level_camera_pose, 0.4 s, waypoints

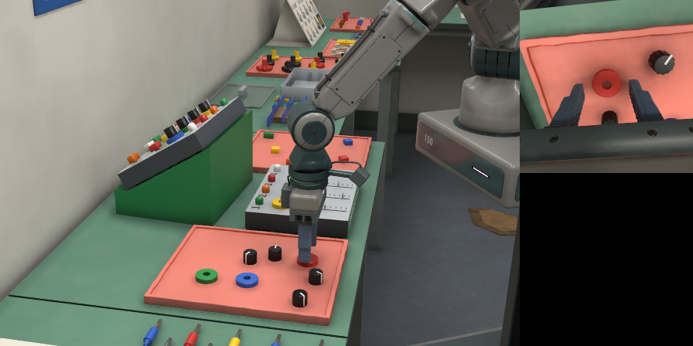R 83 599 1152, 0 100 0, -22 0 -98, 53. Base. Camera 1420, 0 37 93, 100 0 0
R521650538500600500478500402053 B500500500

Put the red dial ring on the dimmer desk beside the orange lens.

R521654538500600500478500402013
